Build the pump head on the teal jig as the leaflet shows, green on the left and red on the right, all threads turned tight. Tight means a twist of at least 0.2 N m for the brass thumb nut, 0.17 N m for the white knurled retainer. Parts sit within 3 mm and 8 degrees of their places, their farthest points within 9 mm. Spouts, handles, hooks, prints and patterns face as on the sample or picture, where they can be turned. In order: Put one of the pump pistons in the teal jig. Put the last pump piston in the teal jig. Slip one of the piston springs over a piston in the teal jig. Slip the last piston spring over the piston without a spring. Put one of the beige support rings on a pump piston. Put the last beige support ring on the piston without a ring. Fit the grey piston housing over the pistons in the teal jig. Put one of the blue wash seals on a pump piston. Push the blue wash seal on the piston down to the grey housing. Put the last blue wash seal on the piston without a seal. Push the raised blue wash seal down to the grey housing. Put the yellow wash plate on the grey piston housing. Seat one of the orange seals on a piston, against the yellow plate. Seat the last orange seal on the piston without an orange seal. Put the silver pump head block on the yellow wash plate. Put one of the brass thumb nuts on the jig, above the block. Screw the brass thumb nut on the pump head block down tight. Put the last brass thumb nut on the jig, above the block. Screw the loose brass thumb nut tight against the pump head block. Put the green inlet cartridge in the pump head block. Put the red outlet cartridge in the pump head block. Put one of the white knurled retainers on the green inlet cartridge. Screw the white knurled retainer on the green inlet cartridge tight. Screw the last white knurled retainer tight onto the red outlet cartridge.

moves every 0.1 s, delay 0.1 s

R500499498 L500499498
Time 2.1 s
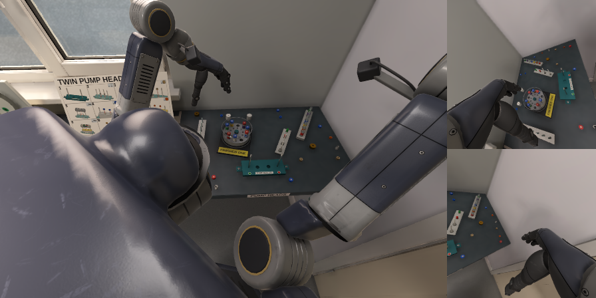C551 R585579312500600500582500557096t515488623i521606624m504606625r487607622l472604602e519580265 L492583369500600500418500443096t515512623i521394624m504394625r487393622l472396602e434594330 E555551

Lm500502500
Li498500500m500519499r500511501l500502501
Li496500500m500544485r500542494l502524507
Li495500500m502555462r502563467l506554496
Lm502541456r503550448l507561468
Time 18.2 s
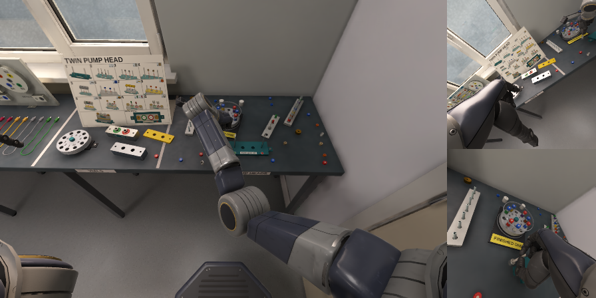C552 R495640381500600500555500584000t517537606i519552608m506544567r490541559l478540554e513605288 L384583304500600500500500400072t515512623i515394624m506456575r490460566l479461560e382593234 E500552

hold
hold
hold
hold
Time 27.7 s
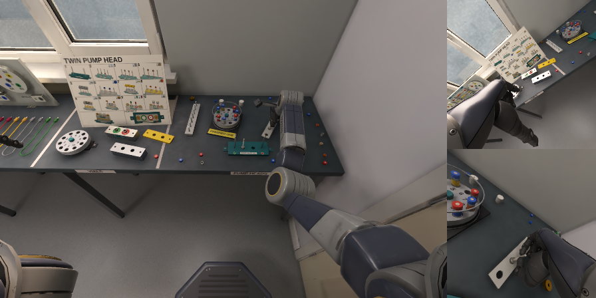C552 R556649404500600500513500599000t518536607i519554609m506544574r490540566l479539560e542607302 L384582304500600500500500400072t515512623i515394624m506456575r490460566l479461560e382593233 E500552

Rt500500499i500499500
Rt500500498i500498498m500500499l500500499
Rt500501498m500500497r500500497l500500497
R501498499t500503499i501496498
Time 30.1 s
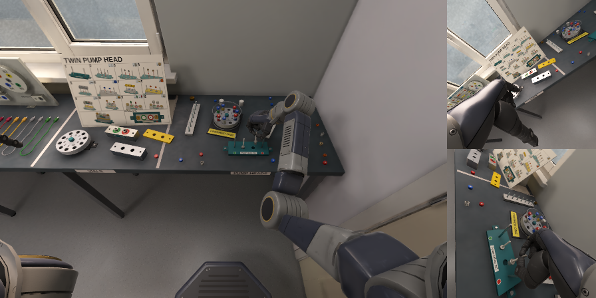C552 R533642375501600500430501571000t518536606i519552608m507544567r490542560l478540554e539618290 L384582304500600500500500400072t515512623i515394624m506456575r490460566l479461560e382593234 E500552

R501508499
hold
hold
hold
hold
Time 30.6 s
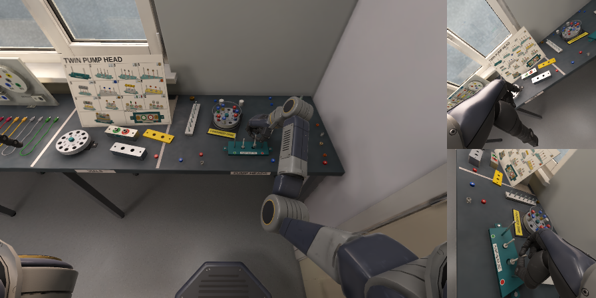C552 R533644375500600500430500572000t518536606i519552608m507544567r490542560l478540554e539618289 L384582304500600500500500400072t515512623i515394624m506456575r490460566l479461560e382593234 E500552

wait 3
R500501498502500500500
R500501498504500501500e497502495
R501501498504500501500
R501501498504500501500
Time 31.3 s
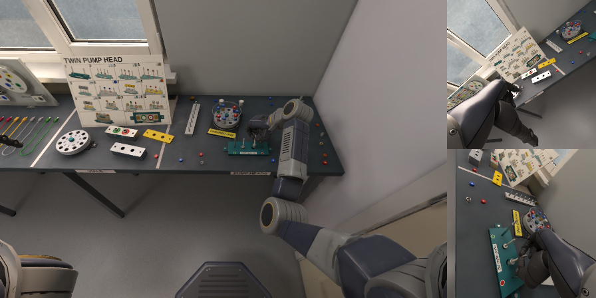C552 R533645375499600504430497571000t518536606i519552608m507544567r490542560l478540554e538620287 L384582304500600500500500400072t515512623i515394624m506456575r490460566l479461560e382593234 E500552

R501502498504500501500
R501502499504500501500
R500503499504500502500
R500504499504500501500
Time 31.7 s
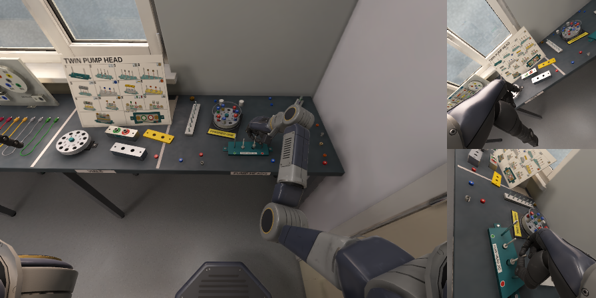C552 R533646375498600509430492571000t518536606i519552608m507544567r490542560l478540554e538621285 L384583304500600500500500400072t515512623i515394624m506456575r490460566l479461560e382593234 E500552

R501505498
R501505499
R501505499500500501500
R501505499
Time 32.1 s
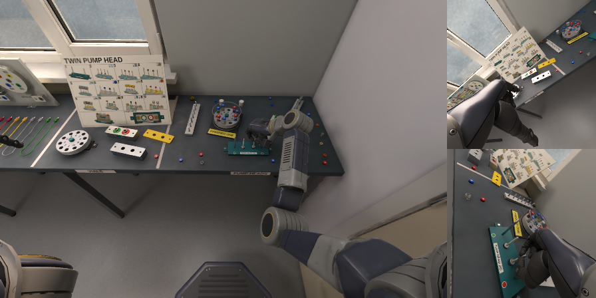C552 R533648375497599512430490571000t518536606i519552608m507544567r490542560l478540554e538623282 L384583304500600500500500400072t515512623i515394624m506456575r490460566l479461560e382593234 E500552

R501503499
hold
hold
Ri500498499
Rt500501500i500499500
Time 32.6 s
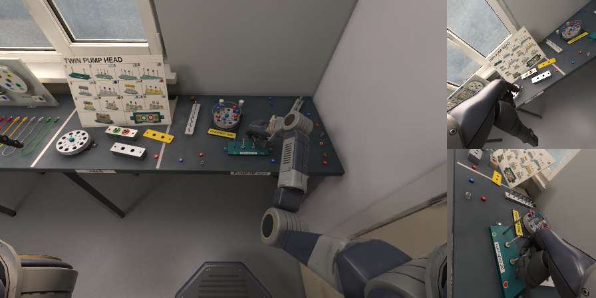C552 R533649375497599512430489571000t518536606i519552608m507544567r490542560l478540554e539623282 L384582304500600500500500400072t515512623i515394624m506456575r490460566l479461560e382593234 E500552

Rt500499500i500501500
Rt500497500i500502500
Rt500496500i500504500
Rt500495501i500504500
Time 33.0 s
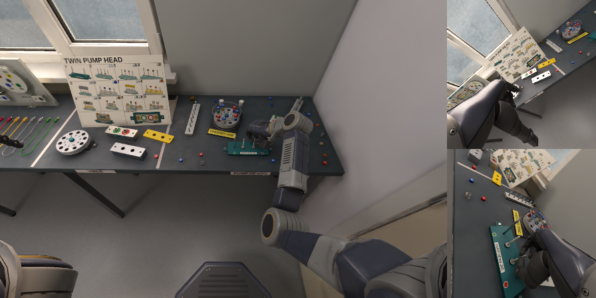C552 R533649375497599512430489571000t518535606i519553608m507544567r490542560l478540554e539623282 L384583304500600500500500400072t515512623i515394624m506456575r490460566l479461560e382593234 E500552

Rt500496500i499508500m500500503r500500502l500499502
Rt500499500m500500505r500498503l501498503
Rm500500506r500498504l501498503
Rl501499502
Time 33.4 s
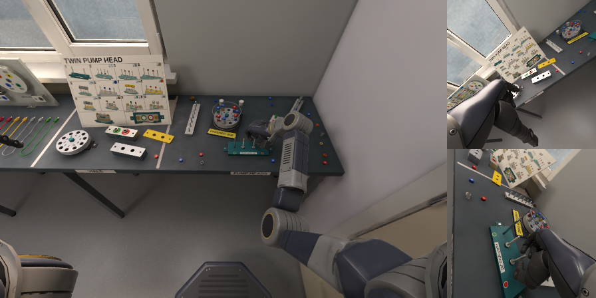C552 R533649375497599512430489571007t517531606i518561608m507543571r490540562l479539556e539623282 L384583304500600500500500400072t515512623i515394624m506456575r490460566l479461560e382593234 E500552

R501498499r500500502l500500502
R501490499r500500502
R501480499m500500501
R501470499r500501502l500500501
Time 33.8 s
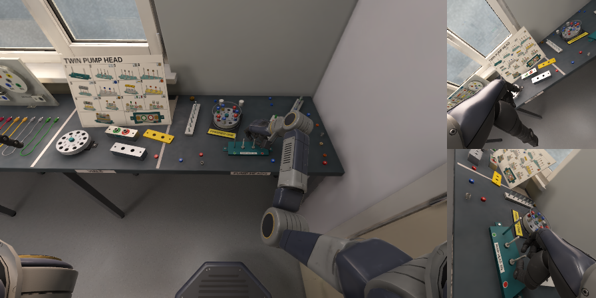C552 R533646375497599512430489571006t517532606i518562608m507544573r491540565l479538558e538622283 L384582304500600500500500400072t515512623i515394624m506456575r490460566l479461560e382593234 E500552

R503465498500501500500
R510469493499505500500l500501501
R518477488499509500500
R525487484498513500500
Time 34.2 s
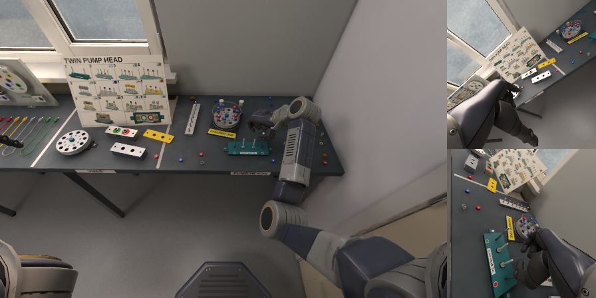C552 R535633373498599511434490574006t517532606i518562608m507543574r491541566l479539559e538621285 L384583304500600500500500400072t515512623i515394624m506456575r490460566l479461560e382593234 E500552

R529494482498516501500e500506491
R532497480498517501500
R533497479498518501500
R535497479498518500500
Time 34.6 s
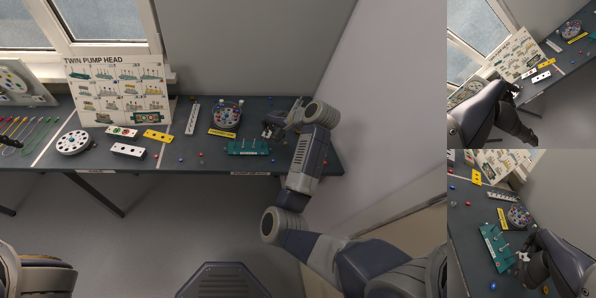C552 R548630366499600509454491588006t517532606i518562608m507543574r491541567l479539559e539624280 L384582304500600500500500400072t515512623i515394624m506456575r490460566l479461560e382593234 E500552

R535497479497518500500
R534497478497518501500
R534497478498518501500
R535497479498518500500
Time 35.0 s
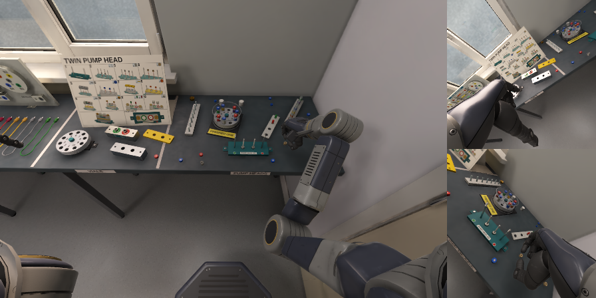C552 R563629356500600506480494598006t517531606i518562608m507543574r491541567l479539559e541627276 L384582304500600500500500400072t515512623i515394624m506456575r490460566l479461560e382593234 E500552

R535497479497518500500
R534497479497518501500
R533497479498518501500e501500501
R531498481498516500500
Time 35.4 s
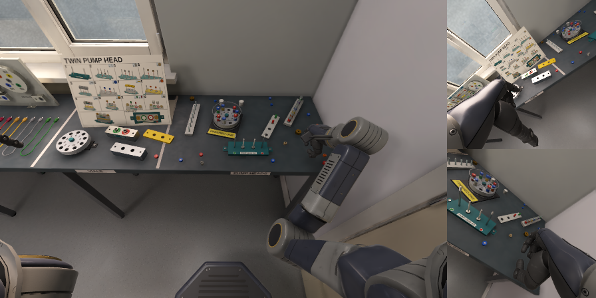C552 R577628347500600502507498600006t517531606i518562608m507543574r491541567l479539559e542627275 L384582304500600500500500400072t515512623i515394624m506456575r490460566l479461560e382593234 E500552

R526498484498514500500
R520498488498511500500
R513499491499507500500
R507499495
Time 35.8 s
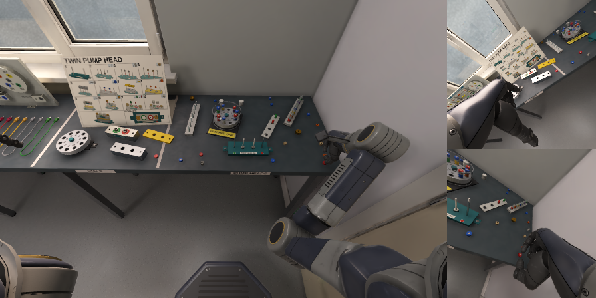C552 R587627341500600500526500596006t517531606i518562608m507543574r491541567l479539559e543627276 L384582304500600500500500400072t515512623i515394624m506456575r490460566l479461560e382593234 E500552

hold
R501500499500500500500
hold
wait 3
Li502500500m500499511
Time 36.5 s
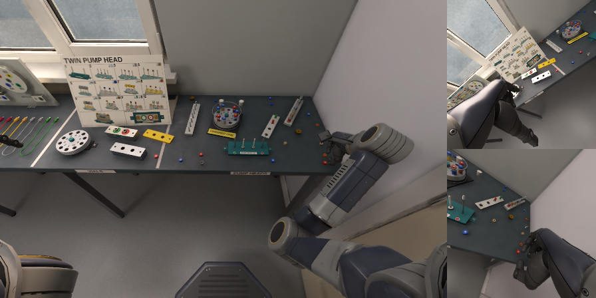C552 R588627340500600500528500596006t517531606i518562608m507543574r491541567l479539559e543627276 L384582304500600500500500400072t515512623i515394624m506456575r490460566l479461560e382593234 E500552

Li505500500m499490531
Li507499500m499462546
Li506499500m501441537
Lm501456518
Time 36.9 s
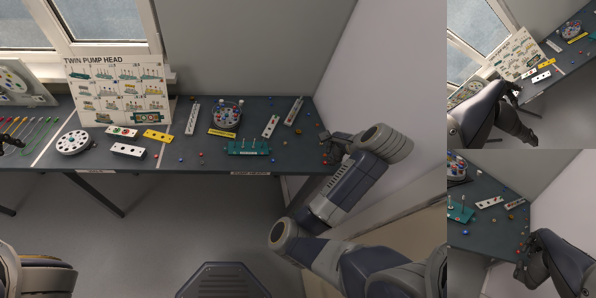C552 R588627340500600500528500596006t517531606i518562608m507543574r491541567l479539559e543627276 L384582304500600500500500400089t515512623i522394624m505422623r490460566l479461560e382593234 E500552

Lm501475502
Lm500489499
hold
hold
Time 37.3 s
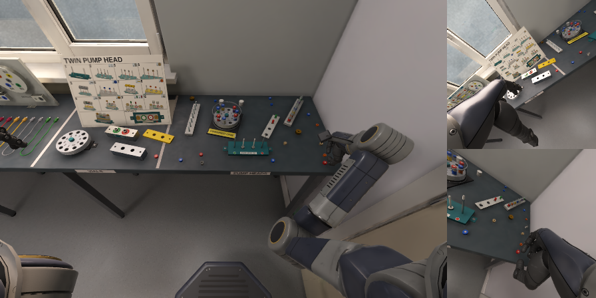C552 R588627340500600500528500596006t517531606i518562608m507543574r491541567l479539559e543627276 L384582304500600500500500400096t515512623i524394624m506396625r490460566l479461560e382593234 E500552

L501503499
L501508500
L501514501500499500500
L502520502499499500500e510518502
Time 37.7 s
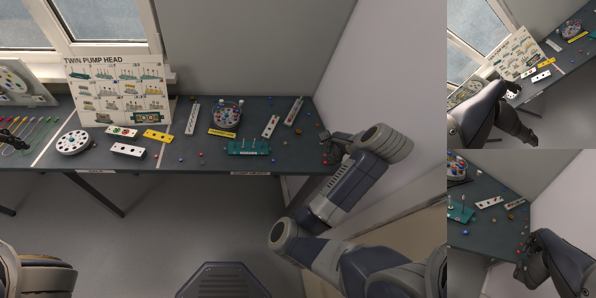C552 R588627340500600500528500596006t517531606i518562608m507543574r491541567l479539559e543627276 L384586305500600500501500400096t515512623i524394624m506394625r490460566l479461560e383596233 E500552

L504526502499499500500e514523503
L507530503e517526501
L509533504499499500500e520528501
L512535504e524529502
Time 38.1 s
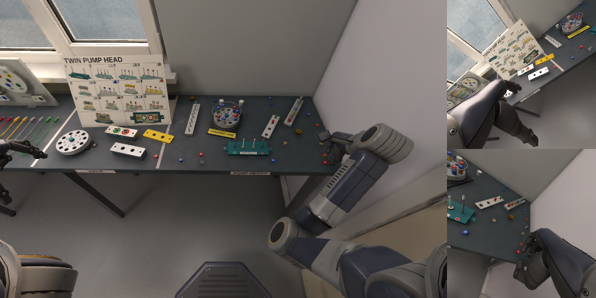C552 R588627340500600500528500596006t517531606i518562608m507543574r491541567l479539559e543627276 L385597306501600499502499400096t515512623i524394624m506394625r490460566l479461560e388604234 E500552

L516537505e529531502
L520537505500501501500e533531502
L524535506501501501500e537530503
L527532506501501501500e540528503
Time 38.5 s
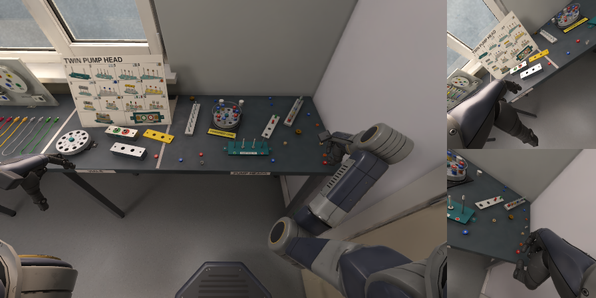C552 R588627340500600500528500596006t517531606i518562608m507543574r491541567l479539559e543627276 L393613309500600498501498400096t515512623i524394624m506394625r490460566l479461560e401617234 E500552

L530528507502502501500e541525504
L532523507503502501500e543522505
L533518507503502501500e544519506
L532514507503501501500e543515506
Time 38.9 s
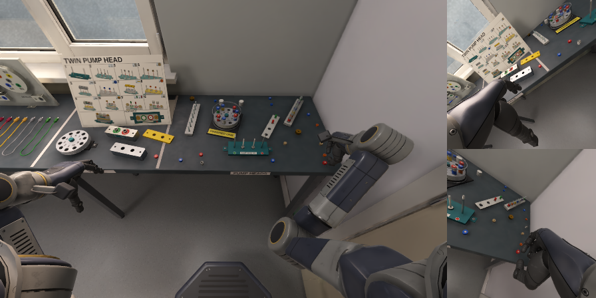C552 R588627340500600500528500596006t517531606i518562608m507543574r491541567l479539559e543627276 L407626312499600502499502400096t515512623i524394624m506394625r490460566l479461560e424630237 E500552

L531509507504501501500e542512506
L529505507504501500500e540509506
L526502506504501500500e536505505
L523499505504501501500e532503504
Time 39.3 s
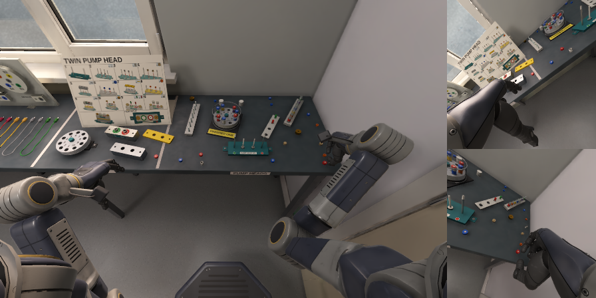C552 R588627340500600500528500596006t517531606i518562608m507543574r491541567l479539559e543627276 L420629316498600508497508400096t515512623i524394624m506394625r490460566l479461560e441634239 E500552

L519497504504500501500e528502504
L515497503504500500500
L511497502
L507497501502500500500
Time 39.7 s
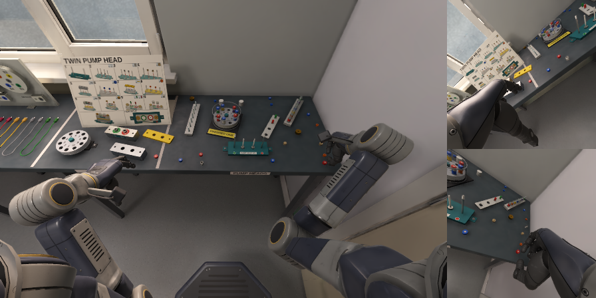C552 R588627340500600500528500596006t517531606i518562608m507543574r491541567l479539559e543627276 L426628318498599513497513401096t515512623i524394624m506394625r490460566l479461560e452635241 E500552

L504498500
hold
hold
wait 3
L498501499
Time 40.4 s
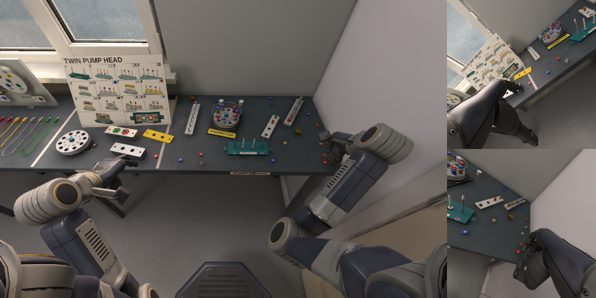C552 R588627340500600500528500596006t517531606i518562608m507543574r491541567l479539559e543627276 L427627318497599514497514401096t515512623i524394624m506394625r490460566l479461560e454635241 E500552

hold
hold
hold
hold
L502500499
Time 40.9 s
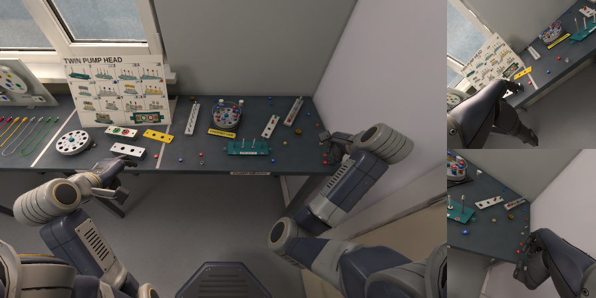C552 R588627340500600500528500596006t517531606i518562608m507543574r491541567l479539559e543627276 L427628318497599514497514401096t515512623i524394624m506394625r490460566l479461560e454635241 E500552

L503501500499500499500
L505502501499500498500
L506504502499501498500
L508505504499501497500e503500502
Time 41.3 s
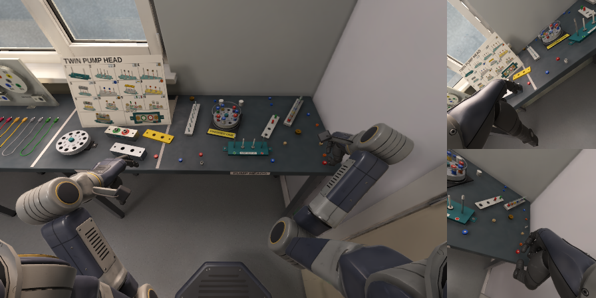C552 R588627340500600500528500596006t517531606i518562608m507543574r491541567l479539559e543627276 L428628319499599513498513401096t515512623i524394624m506394625r490460566l479461560e454635241 E500552

L510505505499501497500e503500502
L511505505499501497500e503500502
L513505506498501496500e503500503
L514506507498501495500e503500504
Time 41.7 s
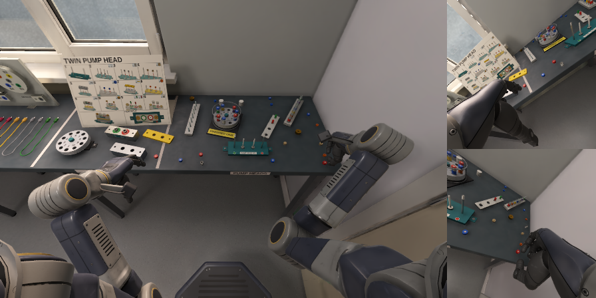C552 R588627340500600500528500596006t517531606i518562608m507543574r491541567l479539559e543627276 L433630321503599511496511401096t515512623i524394624m506394625r490460566l479461560e455635242 E500552

L516506509498501495500e504500504
L518505510499501496500e504500505
L518504510499502496500e504500506
L519504511499502496500e503500508
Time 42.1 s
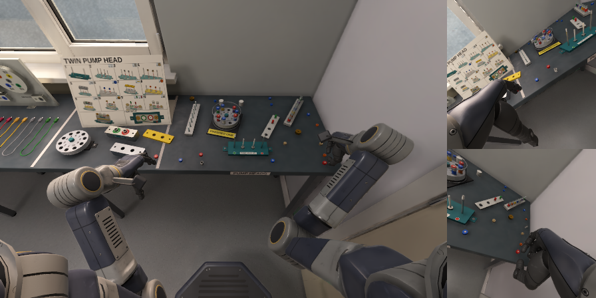C552 R588627340500600500528500596006t517531606i518562608m507543574r491541567l479539559e543627276 L441633326511599508495508400096t515512623i524394624m506394625r490460566l479461560e457634244 E500552

L519502512499502496500e503499509
L519502513499502497500e502499510
L519501513499502498500e501499510
L518500514499502498500e500499511
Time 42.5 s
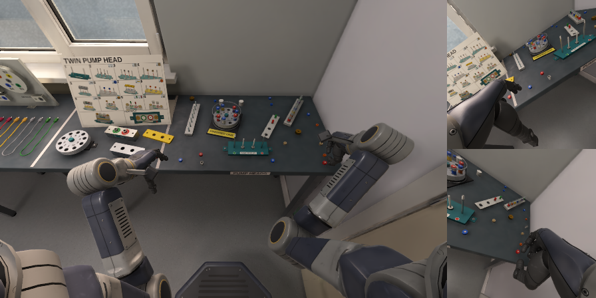C552 R588627340500600500528500596006t517531606i518562608m507543574r491541567l479539559e543627276 L449634332516599505492506400096t515512623i524394624m506394625r490460566l479461560e458634248 E500552

L517499514e498499511
L517499513500502500500e497499511
L516499513e496499511
L514499513500502501500e495499512
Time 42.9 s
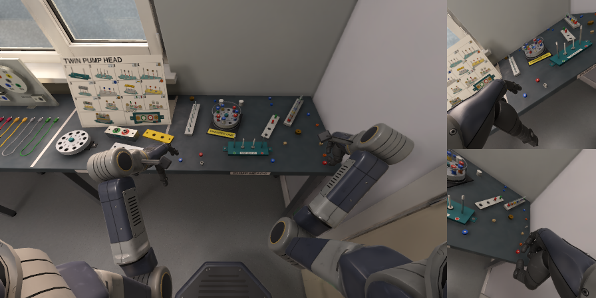C552 R588627340500600500528500596006t517531606i518562608m507543574r491541567l479539559e543627276 L457634338517598503490505401096t515512623i524394624m506394625r490460566l479461560e457634253 E500552

L512499512499502502500e494499512
L510499511499501503500e493499512
L509499510500501503500e493499510
L507500509500501503500e492499509
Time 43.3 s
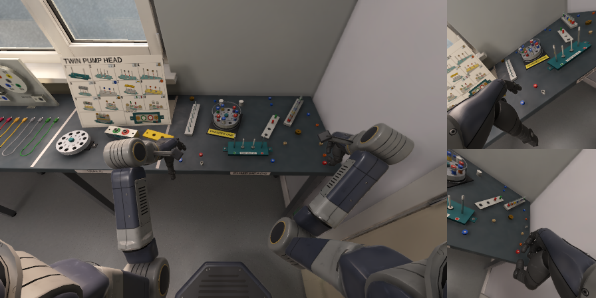C552 R588627340500600500528500596006t517531606i518562608m507543574r491541567l479539559e543627276 L462634343514599502488504401096t515512623i524394624m506394625r490460566l479461560e454633258 E500552

L506501508500501503500e491499509
L504502507500501504500e491499508
L503503506500501504500e492499507
L502502505500500504500e492498507
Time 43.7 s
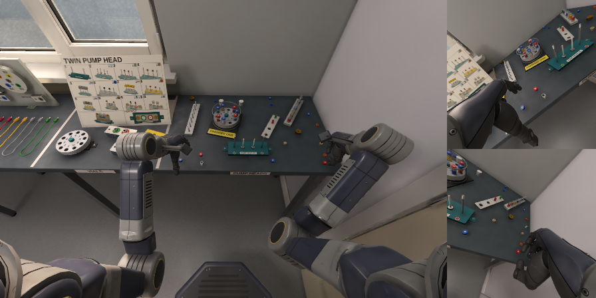C552 R588627340500600500528500596006t517531606i518562608m507543574r491541567l479539559e543627276 L464635347509600501486503401096t515512623i524394624m506394625r490460566l479461560e451633261 E500552

L501502504499500504500e492498506
L500502504500500503500e493498506
L500503503500500503500e494499504
L500502501e495500503
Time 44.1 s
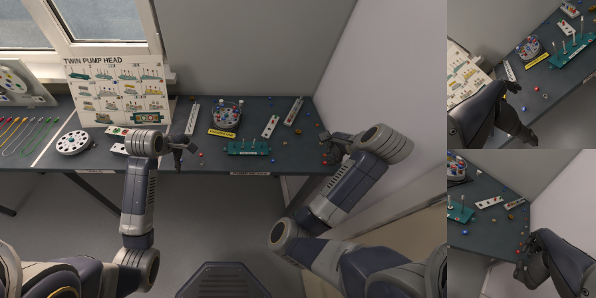C552 R588627340500600500528500596006t517531606i518562608m507543574r491541567l479539559e543627276 L464636350503600500486501401096t515512623i524394624m506394625r490460566l479461560e447633263 E500552

L499501500500500502500e497499503
L499501500e498499502
hold
hold
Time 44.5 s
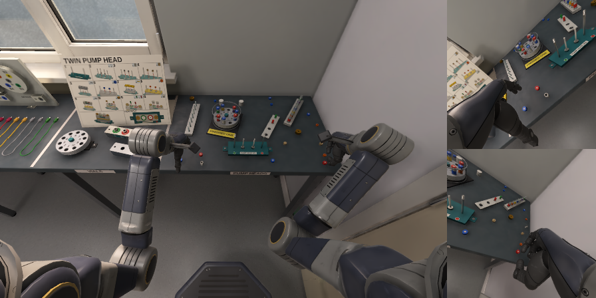C552 R588627340500600500528500596006t517531606i518562608m507543574r491541567l479539559e543627276 L464637350500600500486500401096t515512623i524394624m506394625r490460566l479461560e446632264 E500552

hold
L501490499500501500500t500493501i500512501m500508500
L503483500500503500500t500488501i500516501m500513500
L507490502500508500500t500486501i500514501m500513500
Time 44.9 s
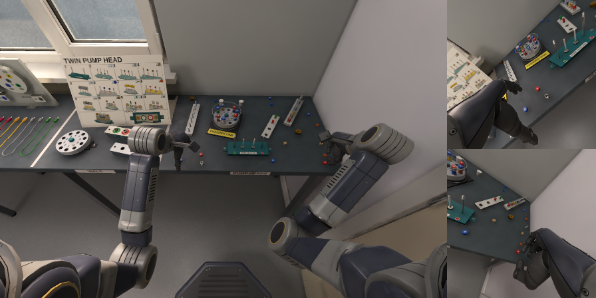C552 R588627340500600500528500596006t517531606i518562608m507543574r491541567l479539559e543627276 L464634350500600500484500401087t515505624i524405625m506401625r490460566l479461560e446632267 E500552

L512502503500512500500t500487500i500513500m500513500
L515511504500516500500t500487500i500513500m500512500
L518515505500518500500t500487500i500511500m500512500
L518517505500518499500t500488500i500512500m500512500
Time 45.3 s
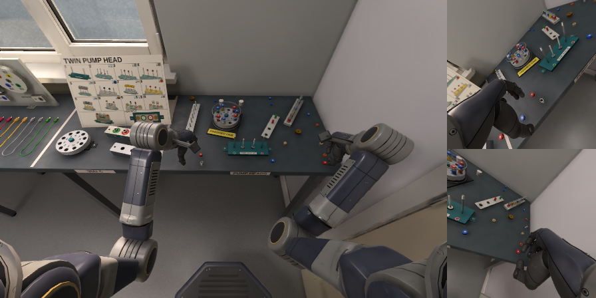C552 R588627340500600500528500596006t517531606i518562608m507543574r491541567l479539559e543627276 L471637352499600500462500407055t515489624i524421625m506417625r490460566l479461560e446631268 E500552

L518516505500518499500t500490500i500512500m500512500
L516515505500516500500t500491500i500510500m500512500
L513515504500514500500t500491500m500510500
L508515502501509499500t500497500m501505500
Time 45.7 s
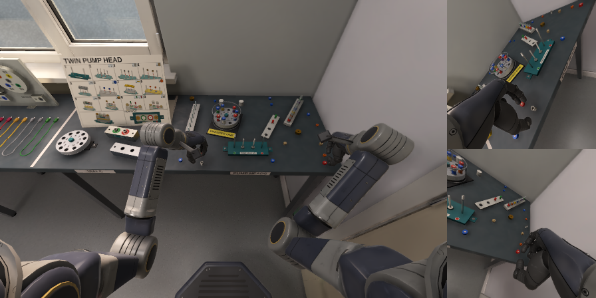C552 R588627340500600500528500596006t517531606i518562608m507543574r491541567l479539559e543627276 L477643355499600499443499418032t515478624i524433625m506430625r490460566l479461560e446630270 E500552

L504514500501504499500t500497500i500501500m501502500
L501509498i500502500m500501500
Lt500491498i500505499m500504499r500500498l500500498
Lt500497500i500501500m500501500r500500499l500500499
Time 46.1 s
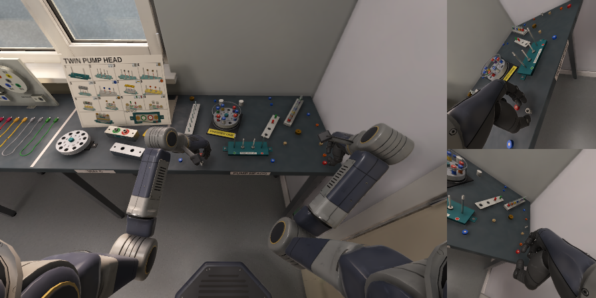C552 R588627340500600500528500596006t517531606i518562608m507543574r491541567l479539559e543627276 L479649355500600500438500422023t515473624i524436625m506435625r490460566l479461560e446631269 E500552

Li500498500m500499500
Lr500500501l500500501
Lt500501500
hold
hold
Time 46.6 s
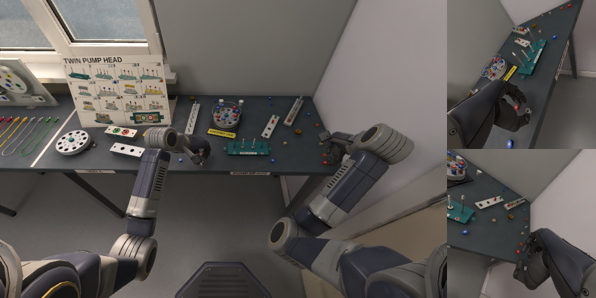C552 R588627340500600500528500596006t517531606i518562608m507543574r491541567l479539559e543627276 L479648355500600500438500422023t515472624i524434625m506434625r490460566l478461560e446631269 E500552

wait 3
L500508501
L501515502
L501517501
L500514499
